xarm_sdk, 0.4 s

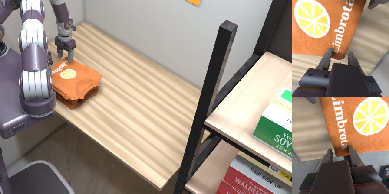R 283 191 97, 5 1 -100, 21 -98 0, 52. L 426 224 99, -5 -2 -100, -31 95 0, 53. Base. Camera -371 -1161 1519, 49 48 -73, 76 -64 9
right.set_servo_cartesian([283.3, 191.4, 96.7, 179.8, -2.8, 11.9])
right.set_gripper_position(474)
left.set_servo_cartesian([425.6, 224.0, 99.1, -180.0, -3.0, -161.7])
left.set_gripper_position(479)
base.move(0.0, 0.0, 0.0)

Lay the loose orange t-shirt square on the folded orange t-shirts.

right.set_servo_cartesian([282.6, 195.0, 100.4, 179.6, -2.6, 12.1])
right.set_gripper_position(627)
left.set_servo_cartesian([424.4, 230.1, 102.8, -179.8, -3.1, -160.7])
left.set_gripper_position(632)
base.move(0.1, -0.1, 0.0)
